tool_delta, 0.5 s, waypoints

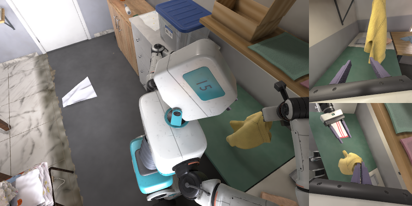R 467 615 367, 33 84 43, 94 -34 -6, 4. L 410 804 563, 67 47 -57, -65 0 -76, 73. Base. Camera 1452, -3 81 58, 100 4 0

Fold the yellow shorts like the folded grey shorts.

R500498499502495543502 L507498492499500500500 B500500500
